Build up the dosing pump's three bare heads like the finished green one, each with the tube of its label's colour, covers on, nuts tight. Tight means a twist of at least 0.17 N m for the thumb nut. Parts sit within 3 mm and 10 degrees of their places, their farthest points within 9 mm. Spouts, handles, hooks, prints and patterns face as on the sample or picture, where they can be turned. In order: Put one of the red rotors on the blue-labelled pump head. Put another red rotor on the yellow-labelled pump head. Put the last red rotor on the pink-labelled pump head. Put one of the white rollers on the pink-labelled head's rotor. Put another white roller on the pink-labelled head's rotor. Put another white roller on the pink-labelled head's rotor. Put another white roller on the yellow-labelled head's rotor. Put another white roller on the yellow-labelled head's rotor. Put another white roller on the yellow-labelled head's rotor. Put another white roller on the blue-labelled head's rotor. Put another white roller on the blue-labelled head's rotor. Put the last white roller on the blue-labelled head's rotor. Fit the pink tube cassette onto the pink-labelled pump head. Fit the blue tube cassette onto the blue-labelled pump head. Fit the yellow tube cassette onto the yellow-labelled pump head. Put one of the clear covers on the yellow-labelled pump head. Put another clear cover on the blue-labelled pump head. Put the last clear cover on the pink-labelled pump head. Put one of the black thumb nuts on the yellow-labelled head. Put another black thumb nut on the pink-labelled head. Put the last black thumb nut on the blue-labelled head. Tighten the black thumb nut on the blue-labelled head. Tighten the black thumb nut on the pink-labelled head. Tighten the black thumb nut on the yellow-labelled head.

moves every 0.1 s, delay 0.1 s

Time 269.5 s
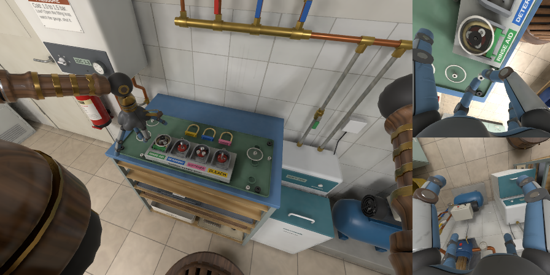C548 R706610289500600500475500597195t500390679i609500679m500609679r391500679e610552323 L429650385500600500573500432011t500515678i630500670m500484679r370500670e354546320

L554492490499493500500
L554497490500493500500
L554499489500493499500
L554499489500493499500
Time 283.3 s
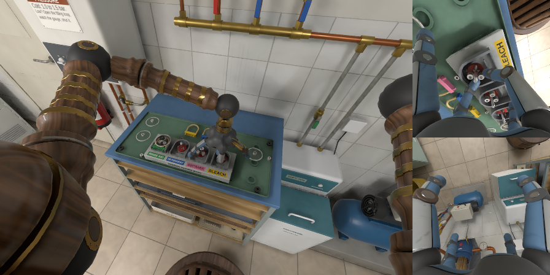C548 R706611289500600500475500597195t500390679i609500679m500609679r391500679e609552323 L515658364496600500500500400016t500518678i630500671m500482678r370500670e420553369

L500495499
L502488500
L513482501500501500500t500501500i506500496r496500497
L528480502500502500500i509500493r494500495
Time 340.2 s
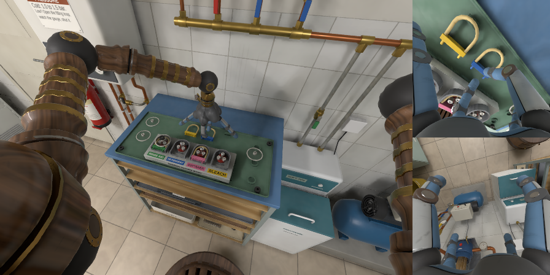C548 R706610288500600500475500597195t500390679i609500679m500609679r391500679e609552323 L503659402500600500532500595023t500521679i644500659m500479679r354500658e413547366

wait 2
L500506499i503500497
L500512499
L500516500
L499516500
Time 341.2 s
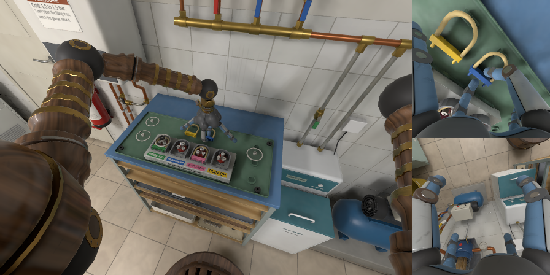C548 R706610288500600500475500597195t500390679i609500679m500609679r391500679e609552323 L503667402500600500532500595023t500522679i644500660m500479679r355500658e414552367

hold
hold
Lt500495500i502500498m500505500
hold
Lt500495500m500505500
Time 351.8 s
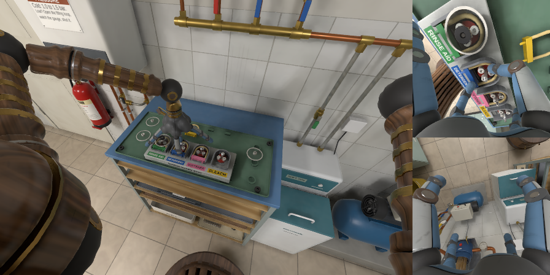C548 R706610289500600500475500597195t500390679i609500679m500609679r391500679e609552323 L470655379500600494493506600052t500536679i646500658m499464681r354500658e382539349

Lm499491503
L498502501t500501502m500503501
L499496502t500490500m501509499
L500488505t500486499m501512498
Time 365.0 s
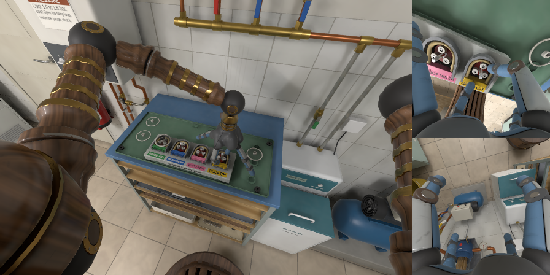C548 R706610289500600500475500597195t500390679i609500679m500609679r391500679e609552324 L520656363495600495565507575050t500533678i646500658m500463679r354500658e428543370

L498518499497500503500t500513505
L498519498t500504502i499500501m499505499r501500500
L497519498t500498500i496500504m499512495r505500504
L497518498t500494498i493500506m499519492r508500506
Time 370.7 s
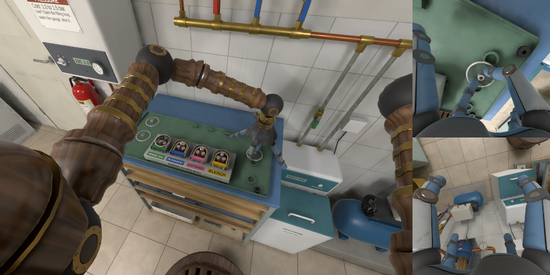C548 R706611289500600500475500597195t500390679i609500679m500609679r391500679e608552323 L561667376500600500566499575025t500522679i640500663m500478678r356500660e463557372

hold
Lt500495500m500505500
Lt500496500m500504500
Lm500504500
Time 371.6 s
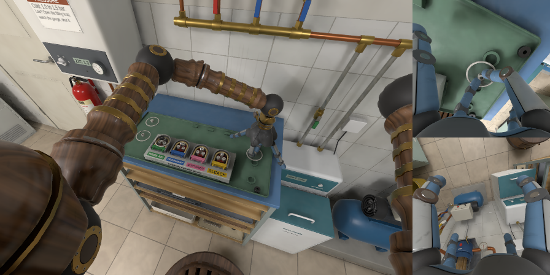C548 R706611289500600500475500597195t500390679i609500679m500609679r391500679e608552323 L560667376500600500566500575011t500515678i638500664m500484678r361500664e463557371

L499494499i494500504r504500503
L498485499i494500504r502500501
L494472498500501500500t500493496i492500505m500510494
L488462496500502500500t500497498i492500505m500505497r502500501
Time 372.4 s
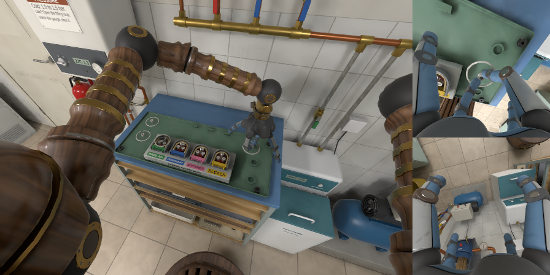C548 R706611288500600500475500597195t500390679i609500679m500609679r391500679e608552323 L551649373500600501569499573012t500515678i624500674m500484678r374500672e451544371

L450496486499504501500t500491495i497500501m499513493
L452499486499504501500t500490494i496500501m499515491
L458500488499503501500i496500502
L466500491499502500500i496500502m500515491r501500500
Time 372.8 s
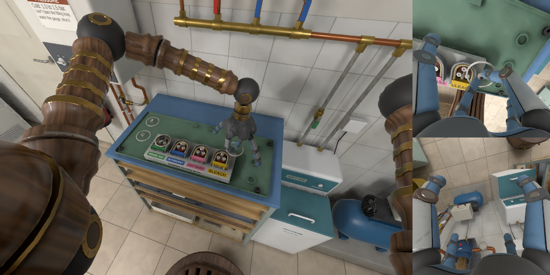C548 R706610288500600500475500597195t500390679i609500679m500609679r391500679e609552323 L530646368500600501573499568010t500515678i619500675m499484678r378500675e432538369

L476499493500502500500t500491495m501513493
L485500495t500495497m501508496r502500501
L493500497t500497498m501505497r503500501
L497500499499500501500i501500499r502500501
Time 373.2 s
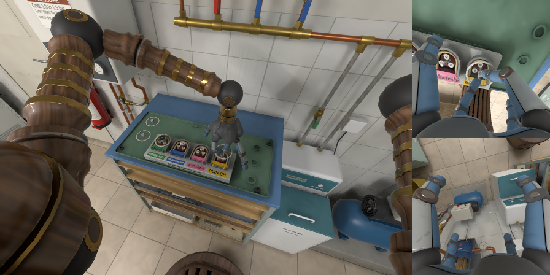C548 R706610289500600500475500597195t500390679i609500679m500609679r391500679e609552323 L520646365501600501575499566011t500515678i616500677m500484678r379500675e423536367

Lt500496498i502500499r501500500
hold
L499499499
hold
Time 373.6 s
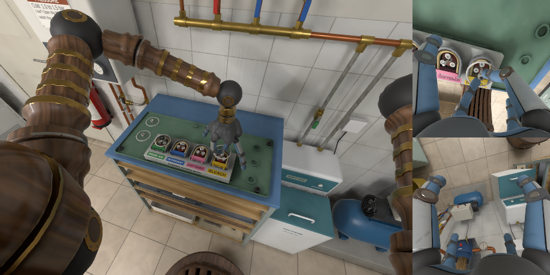C548 R706611289500600500475500597195t500390679i609500679m500609679r391500679e609552323 L519647365500600500575500566012t500515678i617500676m500484678r382500676e422536366

hold
L499502499500499500500
L499504499
L499505499i501500499m499506498
L499506499
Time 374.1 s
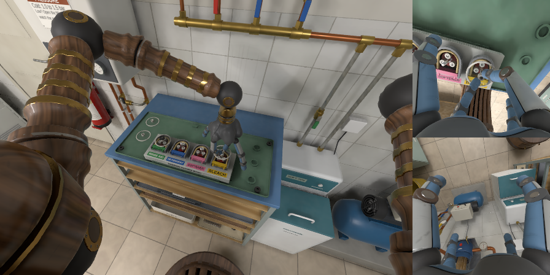C548 R706610289500600500475500597195t500390679i609500679m500609679r391500679e609552323 L519648365500600500575500567012t500515678i617500676m500484678r381500676e423537367

L499508499
L499510499
L499511499
L499511499
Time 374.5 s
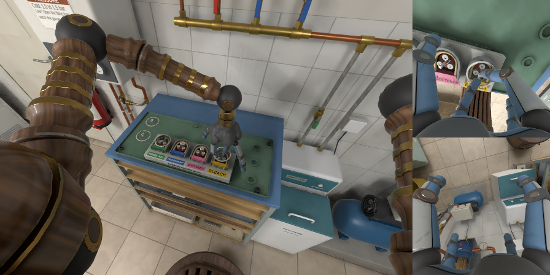C548 R706610289500600500475500597195t500390679i609500679m500609679r391500679e609552323 L519651365500600500575500567012t500515678i618500675m499484678r381500676e423539368

L499507499
hold
Lt500495498m500507496
hold
Lt500496498m500505497
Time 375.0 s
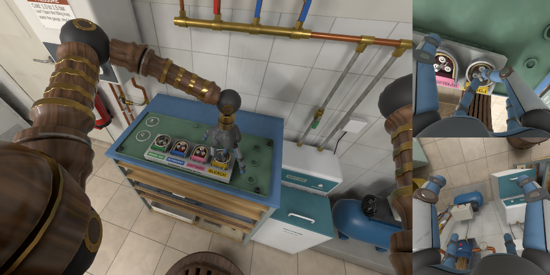C548 R706610289500600500475500597195t500390679i609500679m500609679r391500679e609552323 L519654365500600500575500567011t500515678i618500675m499484678r381500676e424541368

Lt500499499m500502499
Lt500501500m500499500
Lt500502500m500499500
Lt500502500m500498500
Lt500503500m500497500
Lt500504500m500496500
Lt500505500
hold
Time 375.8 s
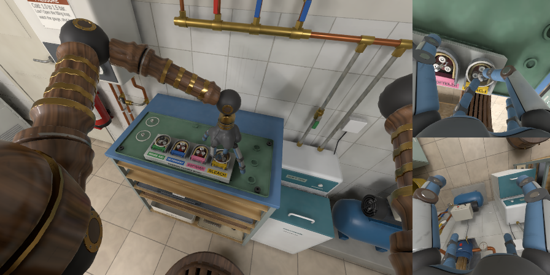C548 R706610289500600500475500597195t500390679i609500679m500609679r391500679e609552323 L519654365500600500575500567019t500519678i618500675m499481678r381500676e424541368

Lt500501500
L499498499
L497492501t500499500
L493485504i510500495m500499500r490500495
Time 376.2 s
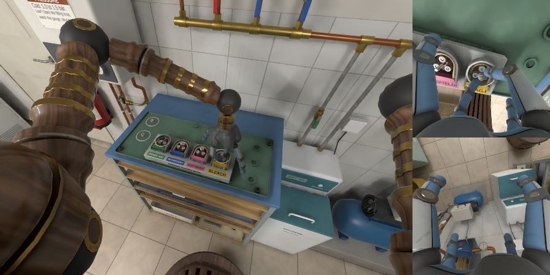C548 R706610289500600500475500597195t500390679i609500679m500609679r391500679e609552323 L519654365500600500575500567023t500522678i618500675m499479678r381500676e424541368

L481482512t500501501i516500491r483500490
L468482521i517500490m501499501r483500490
L459487528i515500490r485500489
L456493530i512500491r489500491
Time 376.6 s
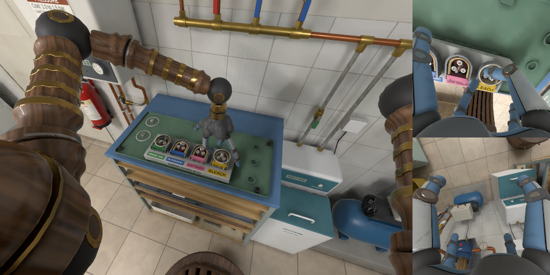C548 R706611288500600500475500597195t500390679i609500679m500609679r391500679e609552323 L509646372500600500575500566025t500522679i634500667m499478679r364500666e415536365

L455497531i509500493r492500493
L455498532
L455499532r497500498
L455499531
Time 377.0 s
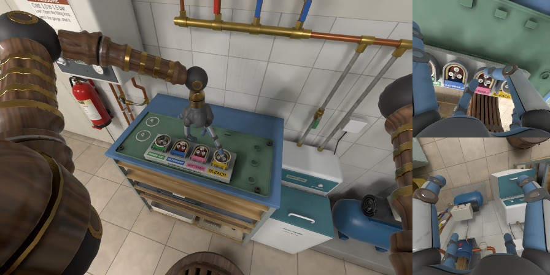C548 R706610289500600500475500597195t500390679i609500679m500609679r391500679e609552323 L490645386500600500575500566025t500523679i646500658m500477679r355500658e399535358

L455499531
L455500532
L455500531
L456499531
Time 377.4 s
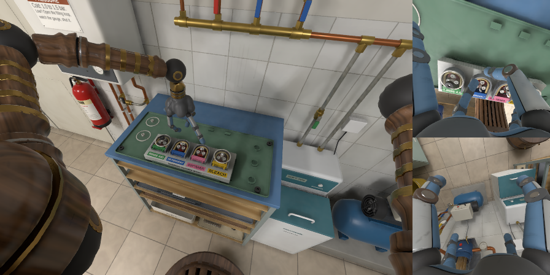C548 R706610289500600500475500597195t500390679i609500679m500609679r391500679e609552323 L471645400500600500575500566025t500523679i646500658m500478679r354500658e388536352

L456499532
L455499532
L455499531
L456500531
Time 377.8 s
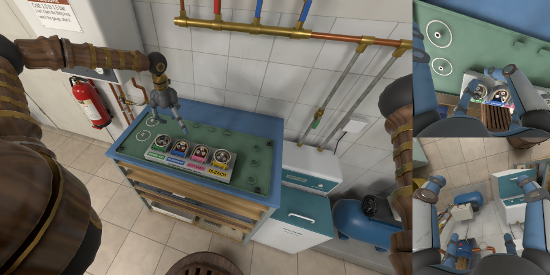C548 R706610289500600500475500597195t500390679i609500679m500609679r391500679e609552323 L451645415500600499575500567025t500523679i646500658m500478679r354500658e380539347

L456502531
L457505530
L460511529
L464517526
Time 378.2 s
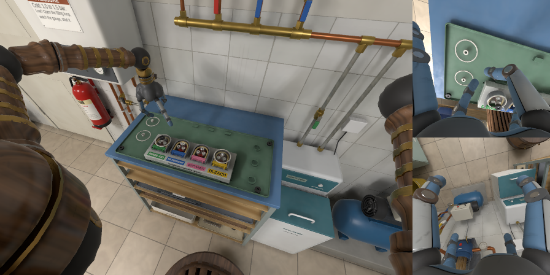C548 R706610289500600500475500597195t500390679i609500679m500609679r391500679e609552323 L432647429500600499575500567025t500523679i646500658m500478679r354500658e377544345

L474522518
L485525510
L494520504
L499512500
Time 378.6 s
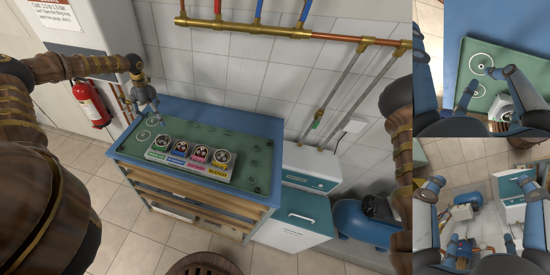C548 R706610288500600500475500597195t500390679i609500679m500609679r391500679e610552323 L422658436500600499575500567025t500523679i646500658m500478679r354500658e377552347

L501505498
hold
hold
hold
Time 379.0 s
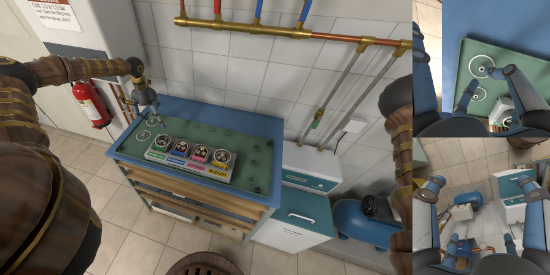C548 R706610288500600500475500597195t500390679i609500679m500609679r391500679e609552323 L422660436500600500575500567025t500523679i646500658m500478679r354500658e377554348

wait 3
L502498499
hold
L501498498
hold
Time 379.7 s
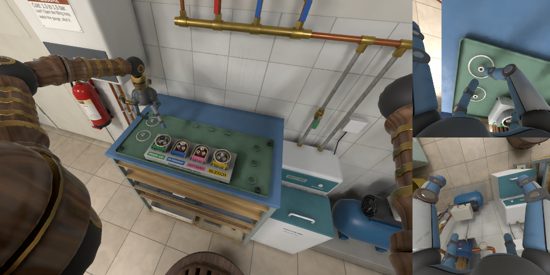C548 R706610288500600500475500597195t500390679i609500679m500609679r391500679e609552323 L423660436500600500575500567025t500523679i646500658m500478679r354500658e377554348

hold
L500506501
L501512502
L501516501
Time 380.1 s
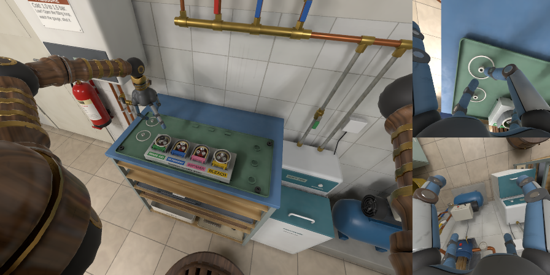C548 R706610289500600500475500597195t500390679i609500679m500609679r391500679e609552323 L422662437500600500575500567025t500523679i646500658m500478679r354500658e377555348

L501516500
L501514499
L500509499
L500503498
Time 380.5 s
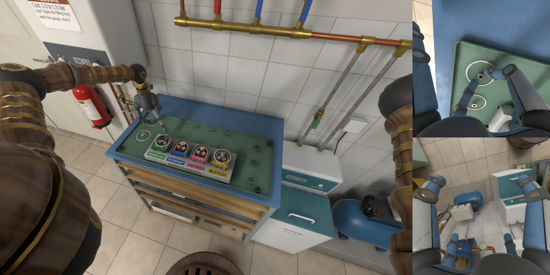C548 R706610288500600500475500597195t500390679i609500679m500609679r391500679e609552323 L423668437500600500575500567025t500523679i646500658m500478679r354500658e379559349

L500501498
Lm500499500
L500501499500499499500
Lt500501500
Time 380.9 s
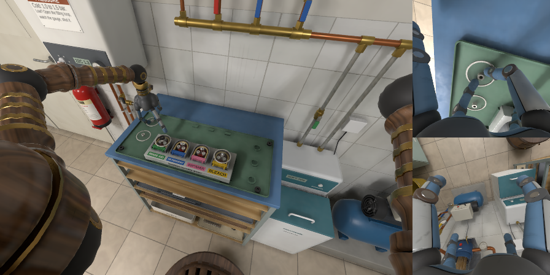C548 R706610289500600500475500597195t500390679i609500679m500609679r391500679e609552323 L423669437500600500575500567025t500522679i646500658m500478679r354500658e379560349

L500501498500500500500t500498500m500502500
Lt500496500m500504500
hold
Lt500496500m500504500
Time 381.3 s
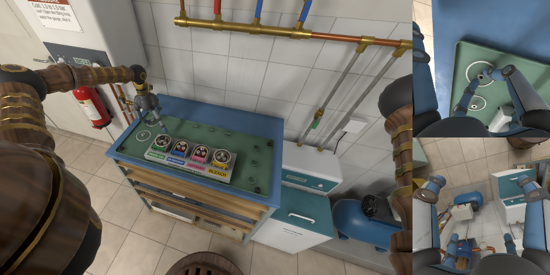C548 R706610289500600500475500597195t500390679i609500679m500609679r391500679e609552323 L423669437500600500574500567019t500519679i646500658m500480678r354500658e378560349

Lt500496500m500504500
Lt500496500m500504500
Lt500498499m500503498
Lt500494496i497500503m500509494r503500503
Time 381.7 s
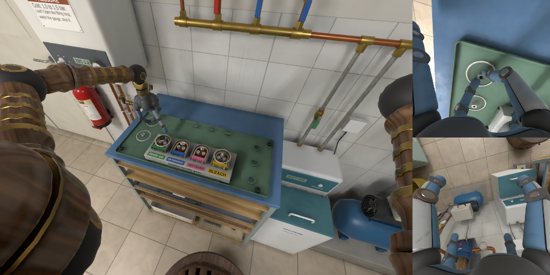C548 R706610289500600500475500597195t500390679i609500679m500609679r391500679e609552323 L423669437500600500574500567013t500516679i646500658m500483679r354500658e378560349

Lt500490493i493500506m500516490r508500506
Li491500508r509500508
L500498499i492500506m500516491r510500508
L500491499i491500506r506500504
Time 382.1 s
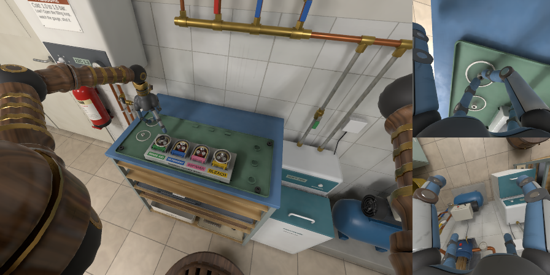C548 R706610289500600500475500597195t500390679i609500679m500609679r391500679e609552323 L423669437500600500574500567011t500515677i639500664m500484677r364500666e378560349

L502482498t500490495i494500505r505500504
L504469494i498500501m501514492r504500502
L508460489i501500499r505500503
L517460480i498500501r505500503
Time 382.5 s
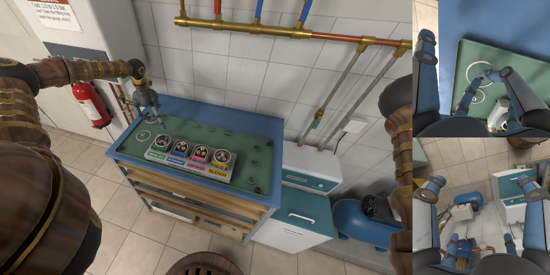C548 R706610288500600500475500597195t500390679i609500679m500609679r391500679e609552322 L424660435500600500574500567011t500515678i629500671m499485677r371500670e378555348

L524466471i495500503m502514492r506500504
L530475466
L532484463
L534492461t500490494i497500501r500500499
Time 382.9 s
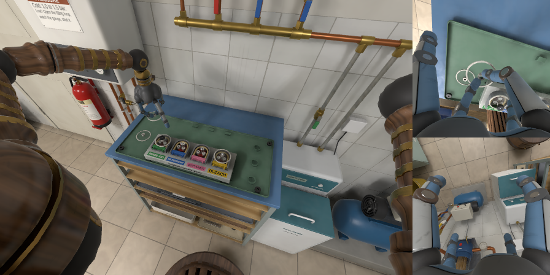C548 R706610289500600500475500597195t500390679i609500679m500609679r391500679e609552323 L434647424500600501574499567011t500515678i625500673m499485677r376500674e375543344

L535496460
L535498460i497500501r500500499
L535499460i496500502r504500502
L535499460i495500502r507500503
